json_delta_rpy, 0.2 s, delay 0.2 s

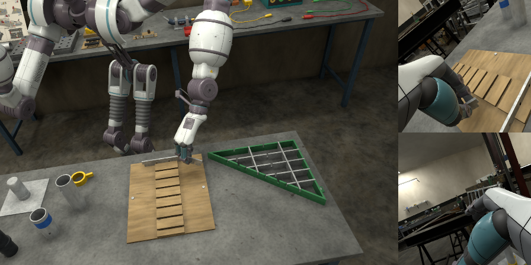R 659 30 487, 39 82 -41, 90 -24 38, 119, tips 21 -14 152, 30 130 154, 6 130 155. L 475 644 89, 8 0 -100, -100 3 -8, 0, tips 22 -47 152, 33 -67 154, 9 -68 154. Base. Camera 1122 1021 890, -66 -32 -68, -37 93 -8

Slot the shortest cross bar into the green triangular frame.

{"left": {"position": {"x": -13.4, "y": 16.4, "z": 1.2}, "rotation": {"roll": -0.1, "pitch": 0.4, "yaw": -6.7}}}
